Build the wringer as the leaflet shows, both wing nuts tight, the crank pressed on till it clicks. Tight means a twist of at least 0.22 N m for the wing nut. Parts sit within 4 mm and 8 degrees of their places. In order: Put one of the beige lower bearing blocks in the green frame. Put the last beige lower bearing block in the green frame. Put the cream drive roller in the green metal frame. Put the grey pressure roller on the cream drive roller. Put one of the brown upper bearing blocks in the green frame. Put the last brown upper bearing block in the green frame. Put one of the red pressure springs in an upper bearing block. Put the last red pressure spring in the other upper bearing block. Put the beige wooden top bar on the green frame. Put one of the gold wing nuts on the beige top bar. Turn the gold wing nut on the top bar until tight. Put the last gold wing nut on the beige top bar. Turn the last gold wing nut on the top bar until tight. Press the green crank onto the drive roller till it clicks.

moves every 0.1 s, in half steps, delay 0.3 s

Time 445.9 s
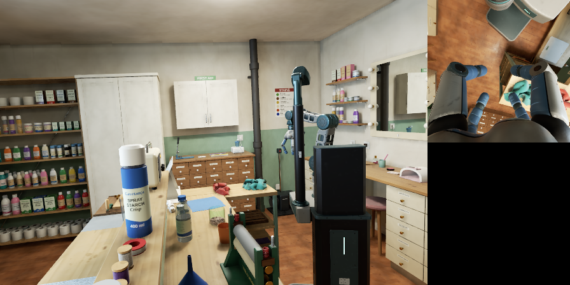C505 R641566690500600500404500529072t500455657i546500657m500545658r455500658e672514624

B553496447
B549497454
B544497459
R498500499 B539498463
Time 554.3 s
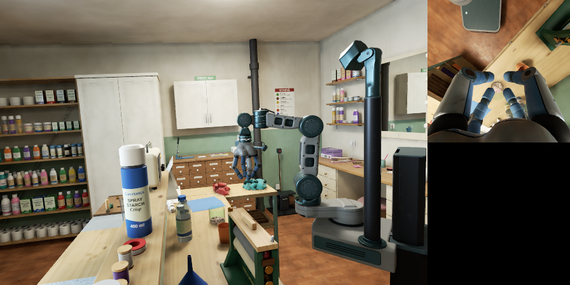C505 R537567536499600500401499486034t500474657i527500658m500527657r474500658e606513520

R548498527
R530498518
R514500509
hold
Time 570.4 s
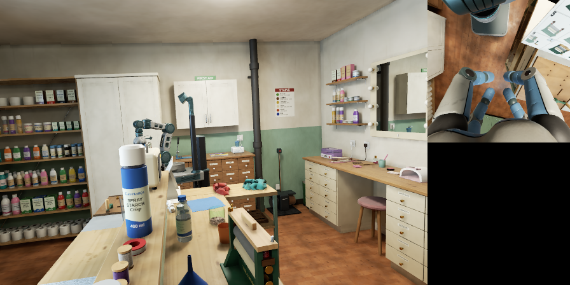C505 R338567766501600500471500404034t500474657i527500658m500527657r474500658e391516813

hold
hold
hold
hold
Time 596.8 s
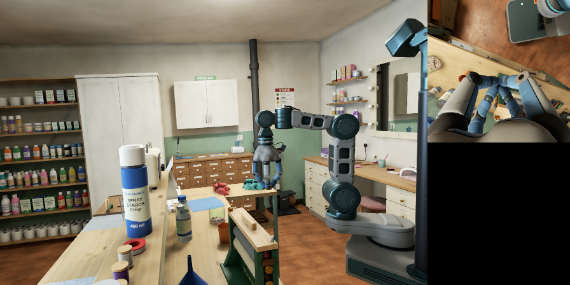C505 R549567489501600500479500402006t500488656i513500656m500513656r486500657e619513482

R461502396499486502500t499516490i486504492m497477485r517504490
R475502392500484500500t499516490i486504492m497477485r517504490
R493502390500484500500t499516490i486504492m497477485r517504490
R507502391499484502500t499516491i486504492m497477485r518504490
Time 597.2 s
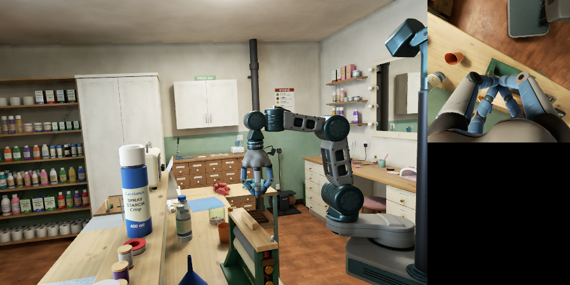C505 R536568469501600500489500401006t500488656i513500656m500513656r486500657e607514476

R519500392499482502500t499516491i486504492m497477485r518504490
R520502391499480502500t499516491i486504492m497477485r518504490
R514502389500480500500t499516490i486504492m497477485r517504490
R506502392500480500500t499516490i486504492m497477485r517504490
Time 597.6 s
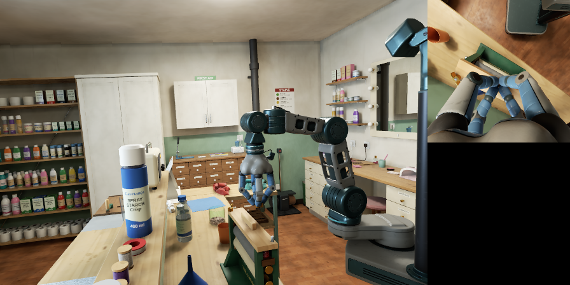C505 R534568446501600500501500400006t500488656i513500656m500513656r486500657e602515466

R499502403500482500500t499516490i486504492m497477485r517504490
R497502421499484502500t499516491i486504493m497477485r518504490
R498502444499488502500t499516491i486504493m497477485r518504490
R499502466t499516491i486504492m497477485r518504490
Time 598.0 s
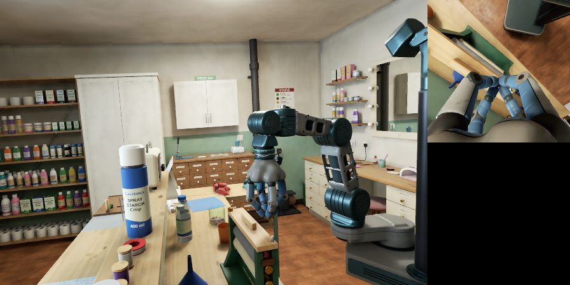C505 R537569423500600500515500401006t500488656i513500656m500513656r486500657e599516456

R501502485498498499500t499516491i486504492m497476485r517504490
R501500496t499516491i486504492m497476485r517504490
Rt499516490i486504492m497477485r517504490
Rt499516490i486504492m497477485r517504490
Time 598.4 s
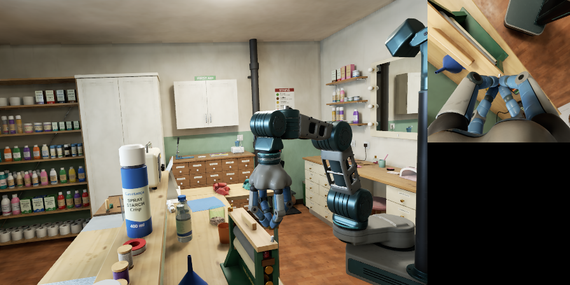C505 R536569410500600501523501403006t500488656i514500656m500513656r486500657e595518448

Rt499516490i486504492m497477485r517504490
Ri486504492m497477485r518504490
R499502502t499516491i486504492m497477485r518504490
R499504502t499516491i486504492m497477485r518504490
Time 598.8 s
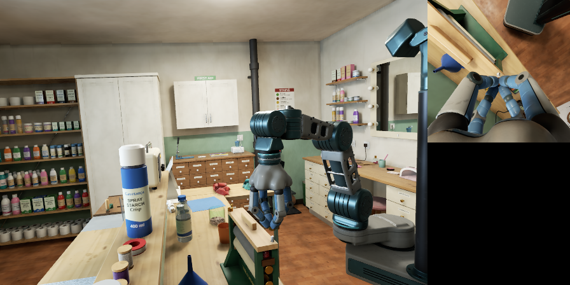C505 R536569409500600500524500403006t500488656i513500656m500513656r486500657e595518448

R499508502t499516491i486504492m497477485r518504490
R501514503t499516490i486504492m497477485r517504490
R501518503t499516490i486504492m497477485r517504490
R501518503t499516490i486504492m497477485r518504490
R502516501t499516491i486504493m497477485r518504490
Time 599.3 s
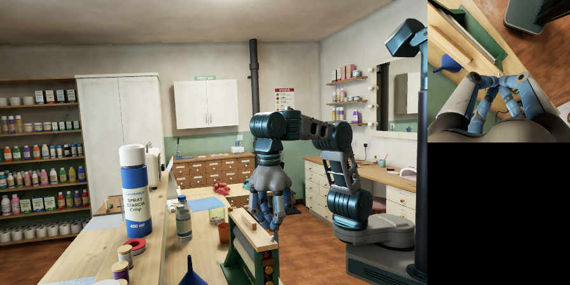C505 R536570409500600500524500403006t500488656i513500656m500513656r486500657e595518448

R500514500t499516491i486504493m497477485r518504490e506496496
R499512502t499516491i486504492m497477485r518504490e506498496
R500512500t499516490i486504492m497477485r517504490
R499510502t499516490i486504492m497477485r517504490
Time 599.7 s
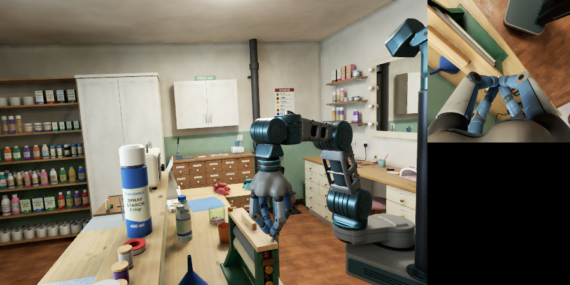C505 R536574410500600500524500403006t500488656i513500656m500513656r486500657e596518449

R500506500t499516490i486504492m497477485r517504490
R500504500500502500500t499516491i486504493m497477486r518504490
Rt499516491i486504493m497477486r518504490
Rt499516491i486504493m497477486r518504490
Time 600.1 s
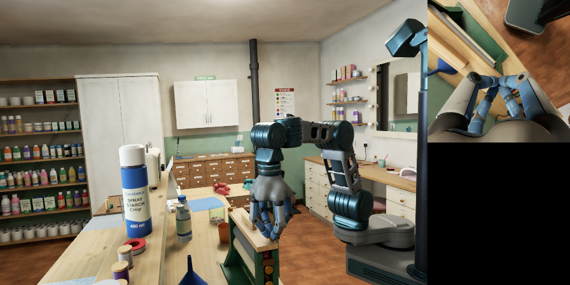C505 R536576410500600500524500403006t500488656i513500656m500513656r486500657e597517448

Rt499516491i486504493m497478486r518504490
Rt499515491i488503493m497480487r516503491
Rt500507496i494502497m499490495r507502496
Rt500499500i501500500m500501500r499500500
Rt500497500i503500500m500502500r497500500
Rt500496500i504500500m500504500r496500500
Rt500486500i514500500m500514500r487500500
Rt500474500i528500500m500528500r473500499
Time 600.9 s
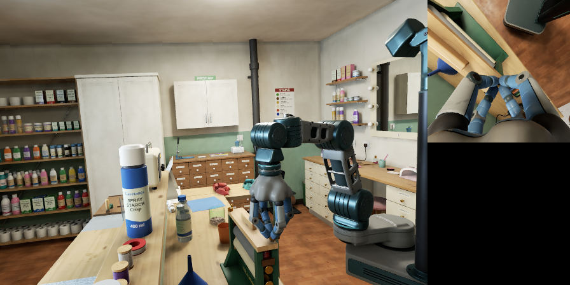C505 R536576410500600500523500403008t500487656i514500656m500514656r485500657e597517449

Rt500478500i523500500m500526500r479500500
Rt500488501i512500501m500514501r488500501
Rt500498501m500503501r497500501
hold
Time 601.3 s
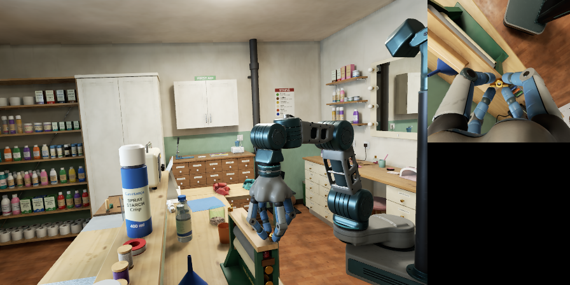C505 R536577410500600500523500403036t500472657i528500657m500527657r473500657e597517449

R502500501
R504498501
R508498503
R511498504
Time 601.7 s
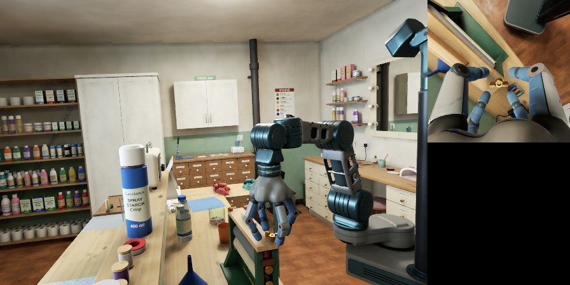C505 R536577410500600500523500403061t500461657i540500658m500540658r460500658e597517449

R512496502
R512494502
R514496503
R513496504
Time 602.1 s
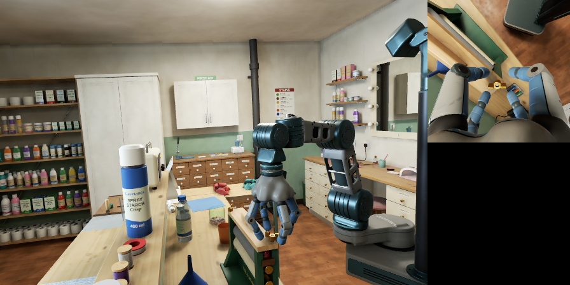C505 R538577410500600500523500403060t500461657i540500658m500540658r460500658e598517449

R513496519
R511500535500502500500
R523500539
R539500530500504500500
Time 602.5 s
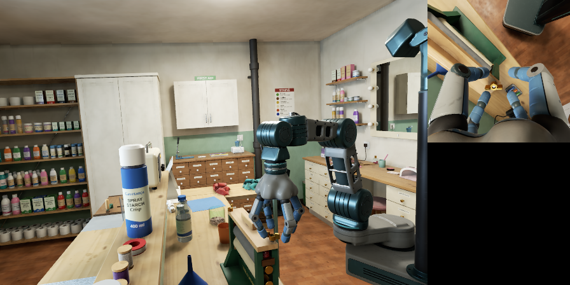C505 R540576411500600500523500403060t500461657i540500658m500540658r460500658e600516451

R549500504r503500499
R547500478501502498500
R529500457501502498500r506500498
R507500448501502498500
